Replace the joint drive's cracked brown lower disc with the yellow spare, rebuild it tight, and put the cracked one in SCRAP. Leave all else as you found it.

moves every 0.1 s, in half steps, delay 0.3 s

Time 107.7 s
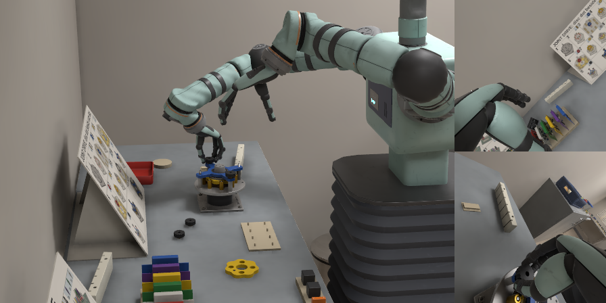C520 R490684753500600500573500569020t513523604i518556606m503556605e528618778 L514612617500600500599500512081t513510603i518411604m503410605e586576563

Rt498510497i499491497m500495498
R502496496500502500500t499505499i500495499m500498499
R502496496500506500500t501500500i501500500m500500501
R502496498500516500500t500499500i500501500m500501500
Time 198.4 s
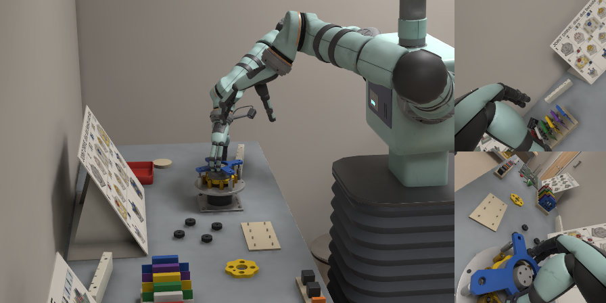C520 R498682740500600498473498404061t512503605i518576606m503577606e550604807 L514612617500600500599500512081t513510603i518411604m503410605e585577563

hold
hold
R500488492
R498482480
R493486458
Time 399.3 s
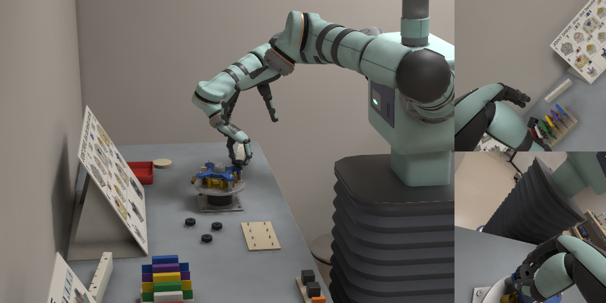C520 R511684747500600501570501429020t513524604i518557605m504556605e548613803 L515612617500600500599500512081t513510603i518411604m503410605e587576563

R500496502498600502500t502521493i499485495m500494498
R500498502500590502500t503525490i499482494m500493497
R500498502500582500500i499481493
R500496502498574500500t502525490
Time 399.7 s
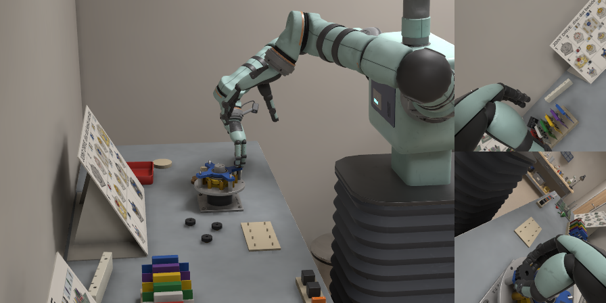C520 R511684747500600501488501401020t513524604i518557605m503557605e560606812 L515612617500600500599500512081t513510603i518411604m503410605e586576563

R502496500498566502500e522510509
R502498498500564502500t502524490
R502498500502576500500t502523491i497483494m501494498e522558509
R502498500500596500500t502521492i497485495m501495499
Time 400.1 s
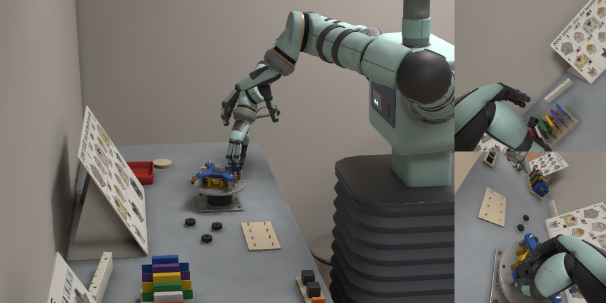C520 R511684747501600500441501420019t513524604i520557605m503556604e565603815 L515612617500600500599500512081t513510603i518411604m503410605e586576563

R500496502500606502500t503519493
R498496502500608504500i498485495
R500498502502608502500t502518494i498486496m500496499
R500498502502608500500
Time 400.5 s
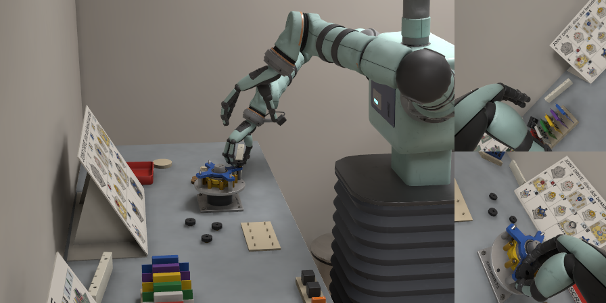C520 R511684747501600500404501471020t513524604i519557605m503556604e566616815 L515612617500600500599500512081t513510603i518411604m503410605e586576563

R500496500502574502500t500518494
R500496500502528502500t499518494i500488496m500498499
R502496502502506500500t500517494m501499499
Rt500516495i500490497
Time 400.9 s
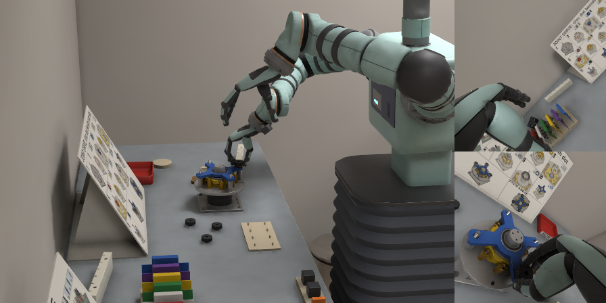C520 R511684747500600499412500547020t514523604i517556605m503555604e558632805 L515612617500600500599500512081t513510603i518411604m503410605e586576563

Rt500517494
Rt501519494i498488496m500497499
R502496502500496498500t500509498i499495499m500499500
R502496502500492498500t500499500i501500500m500501500
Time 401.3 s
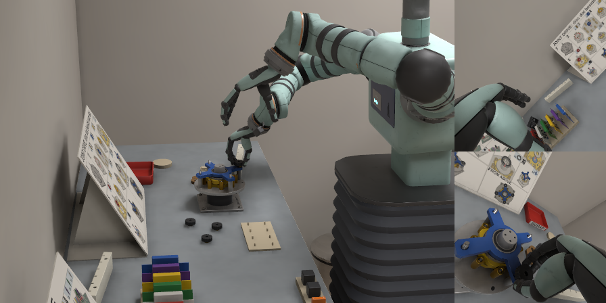C520 R511684747499600500415499553021t514523604i519556605m504556604e557632804 L515612617500600500599500512081t513510603i518411604m503410605e587576563

R502498502500480498500t500499500i501501500
R502498502500464500500t500499500i500502500m500502500
R502498502500438500500t499499500i500502500m500503500e529452537
R504498502500410498500t499497500i500504500m500504500
R504498502500394498500i500502500m500502500
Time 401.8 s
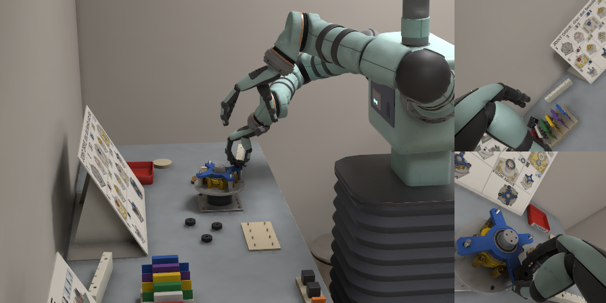C520 R511684747500600500410499544024t514520605i519557605m504557604e559630807 L515612617500600500599500512081t513510603i518411604m503410605e587576563

R504498500498390498500t499497500i500502500m500501500
R502498500498400498500i499501500m500501501
R502496500496412500500m500502501
R502496500496420498500e484450494
